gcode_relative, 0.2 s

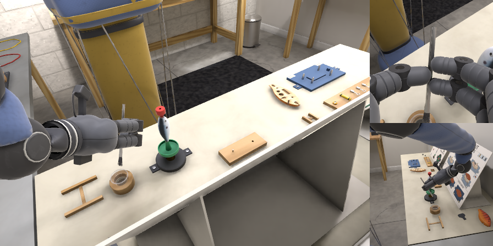R 617 -171 143, -59 51 -62, 67 75 -2, 0, tips 0 -12 159, 15 9 160, -15 8 160. Base. Camera 1037 -197 484, -68 30 -66, 48 87 -10

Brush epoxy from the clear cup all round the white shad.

G91 G1 X-3.4 Y-0.1 Z-5.6 A3.1 B2.8 C-5.5 S0.5
